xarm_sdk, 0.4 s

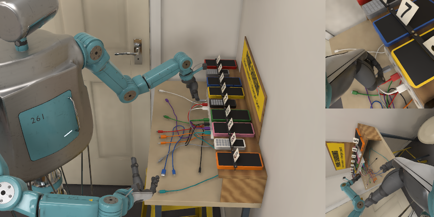R 433 125 201, -59 78 21, 35 48 -80, 96, tips 15 -12 123, 21 106 124, 4 106 125. L 206 712 81, 56 -16 -81, 55 -66 52, 0, tips 16 -38 107, 19 -52 109, 6 -45 62. Base. Camera 1094 -535 1072, -55 62 -56, 75 67 0
right.set_servo_cartesian([433.0, 124.8, 200.6, -75.6, -34.1, 29.2])
right.set_gripper_position(850)
right.move_thumb(15.1, -12.0, 123.1)
right.move_index(21.2, 105.6, 124.2)
right.move_middle(4.1, 106.3, 125.3)
left.set_servo_cartesian([206.0, 711.6, 81.4, 147.5, -16.2, 50.1])
left.set_gripper_position(0)
left.move_thumb(16.4, -38.4, 106.6)
left.move_index(19.1, -52.3, 109.5)
left.move_middle(6.3, -45.1, 62.1)
base.move(0.0, 0.0, 0.0)

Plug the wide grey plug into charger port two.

right.set_servo_cartesian([432.5, 124.8, 200.8, -75.6, -34.1, 29.2])
right.move_thumb(15.0, -12.0, 123.1)
left.set_servo_cartesian([202.8, 710.0, 78.2, 147.6, -16.1, 50.1])
left.move_thumb(18.4, -47.3, 101.6)
left.move_index(21.1, -41.8, 102.0)
left.move_middle(6.3, -45.2, 62.6)
base.move(-0.2, 0.0, 0.0)
